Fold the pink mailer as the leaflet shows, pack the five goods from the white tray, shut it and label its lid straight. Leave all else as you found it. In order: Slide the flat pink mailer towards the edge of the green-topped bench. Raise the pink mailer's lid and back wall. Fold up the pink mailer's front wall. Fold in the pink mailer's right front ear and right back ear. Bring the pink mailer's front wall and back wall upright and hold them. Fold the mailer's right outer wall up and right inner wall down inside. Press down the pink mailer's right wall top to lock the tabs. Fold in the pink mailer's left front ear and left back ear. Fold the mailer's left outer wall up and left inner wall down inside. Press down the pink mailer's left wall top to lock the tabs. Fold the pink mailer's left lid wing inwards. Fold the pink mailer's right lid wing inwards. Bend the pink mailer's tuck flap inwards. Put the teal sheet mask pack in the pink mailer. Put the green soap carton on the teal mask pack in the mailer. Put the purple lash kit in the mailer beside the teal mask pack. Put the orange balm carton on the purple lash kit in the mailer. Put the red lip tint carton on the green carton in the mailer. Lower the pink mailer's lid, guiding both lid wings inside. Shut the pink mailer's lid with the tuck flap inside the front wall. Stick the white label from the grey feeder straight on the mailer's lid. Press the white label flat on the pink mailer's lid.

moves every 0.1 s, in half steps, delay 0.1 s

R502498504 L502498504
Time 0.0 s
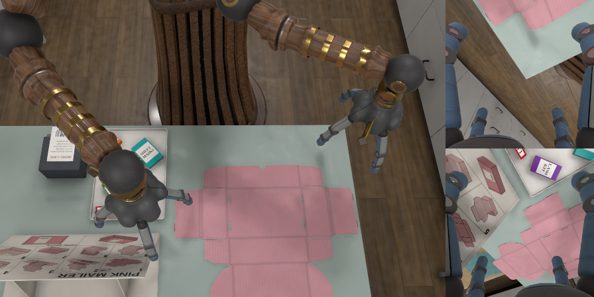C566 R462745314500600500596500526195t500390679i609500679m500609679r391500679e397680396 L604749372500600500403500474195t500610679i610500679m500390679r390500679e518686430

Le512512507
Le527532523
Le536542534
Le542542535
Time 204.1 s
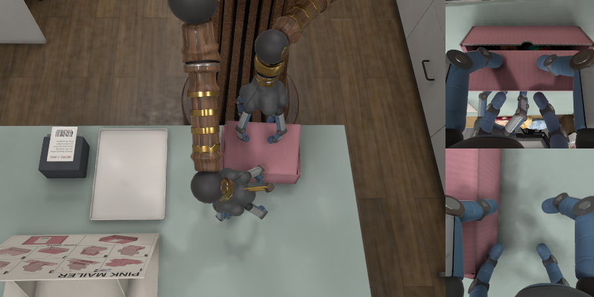C566 R529789338539590519438541433099t500440679i560500679m500559679r441501679e492663408 L538767382499595470574521564080t500550678i552501679m500450679r450500679e600699487

L500526518482498500500t500496499i493498498m500506498r506500498
Rr498498501 L499528530477500502500t500495499i492498498m500508498r508500498
L496524538477500502500e548500530
L491520542479500502500
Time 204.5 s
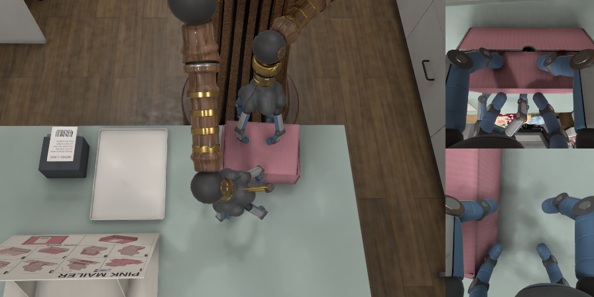C566 R529789338539590520438541433099t500440679i560500679m500559679r440500679e492663408 L537772383499593462574526562077t500549678i549502678m498452678r451498678e604699491

Rr499499500 L488518544483500502500
Rr500501499 L494524538500500500500t500504501i505500502m502493502r494502502
Rr501502499 L498530532515500499500m502491503r493502502
L499532521518500500500t500503501m503491502r492502502
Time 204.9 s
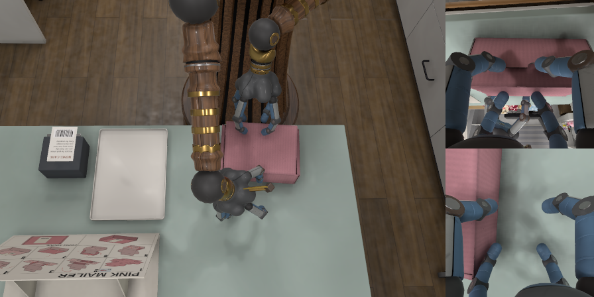C566 R529789338539590519438541434099t500440679i560500679m500559679r439499679e493664409 L536777392499589455573532560075t500548678i546500678m499454678r453499678e611698495

L501526511513500500500m502494501
L503514505509500500500m502497501r498502501
L501504502r499502500
Lm501501500r500502500
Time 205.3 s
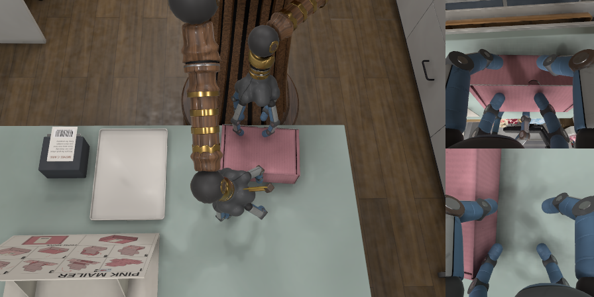C566 R529789338539590519438541434099t500440679i560500679m500559679r440500679e493664409 L536782394499592462573527562083t500550679i549500679m500447679r448500679e609698494

Lr501502500
Lm501502500
Lm501503500r502501500
R496486502 L501494502
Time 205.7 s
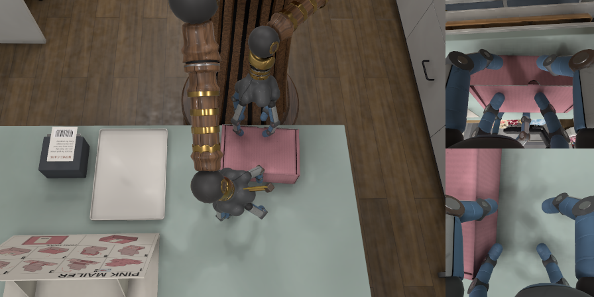C566 R529789338539590519438541434099t500440679i560500679m500559679r440500679e493664409 L536782394498593462573527562083t500550679i549500679m501447680r448501679e609698494

R491470500 L502484504m500504499r503500499
R488458499499502498500 L501476502
R488456499 L499476503m499501499
R489458496500502500500i499500500m500499500 L502476504500502500500i499500500m499501500r500499500
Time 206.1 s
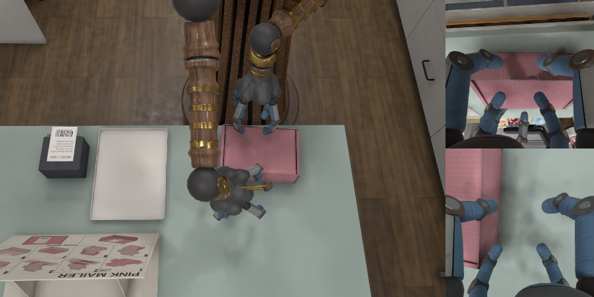C566 R527783337540590519437541434099t500440679i560500679m500559679r440500679e494671416 L536778394498593462573527563080t500550679i549500679m501450679r450501679e610698494

R484452499498500501500t500506500i494500500m500494500r506500500 L504472500t500494500i493500500m499506500r506499500
R475442503496498500500t500512500i488500500m500488500r511500500 L509466496502500504500t500489500i488500500m500512500r511499500
R468438511494496501500t500512500i488500500m500488500r512500500e502530541 L513460494503500505500t500489500i487500500m500512500r512500500
R468444522488494503500t500512500i488500500m500488500r512500500 L519456489507500510500t500488500i487500500m500512500r512500500
